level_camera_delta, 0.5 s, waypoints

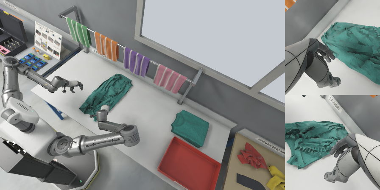R -201 1280 590, 0 100 0, 3 0 100, 55, tips 13 15 134, 25 86 135, 7 86 136, -12 87 131. L -486 1281 819, 1 100 1, -80 1 -60, 55, tips 13 -15 134, 25 -87 135, 7 -86 135, -11 -87 131. Base. Camera 1461, 9 84 53, 99 -11 0

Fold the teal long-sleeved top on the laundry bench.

R421629520500531500499t500501500i500500500m500500500r500500500 L536629397499485500501t500499500i500500500m500500500r500501500 B500500500
